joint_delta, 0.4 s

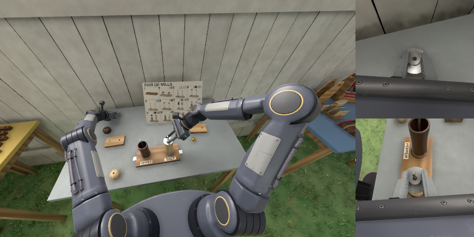R joints 9 30 21 110 21 45 78, 408 -17 155, -9 70 -70, 99 13 0, 23. L joints 19 73 -14 33 53 40 99, 798 367 26, 72 -30 -62, -39 -92 0, 21. Torso joints 524. Base. Camera 53 -12 697, 67 -11 -73, -15 -99 0

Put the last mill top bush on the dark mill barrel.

R500502500501500497498477 L496476504525500502492479 B500500500
